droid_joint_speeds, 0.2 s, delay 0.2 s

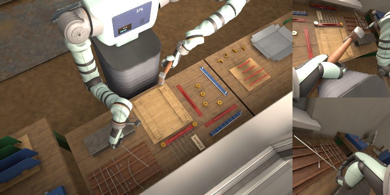R joints 19 7 -2 113 15 -124 111, 481 -304 93, 20 3 -98, 39 -92 5, 0, tips 14 33 91, 16 43 92, 6 38 53. L joints 74 73 -85 142 97 -40 116, 256 59 201, -62 -70 -35, -61 14 78, 0, tips 30 -55 85, 17 -36 54, 4 -33 54. Torso joints 228. Base. Camera 709 -296 1001, -37 22 -90, 52 85 0

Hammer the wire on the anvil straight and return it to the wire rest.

[0.42, -0.32, 0.20, -0.60, -0.26, -0.29, 0.65, 1.00, 0.000, 0.000, 0.000, 0.000, 0.000, 0.000, 0.000, 0.000, 0.000, 0.01, 0.00, 0.00, 0.01, -0.01, -0.01, 0.02, 1.00, 0.000, 0.000, 0.000, 0.000, 0.000, 0.000, 0.000, -0.007, 0.000, -0.002, 0.000, 0.000, 0.00]
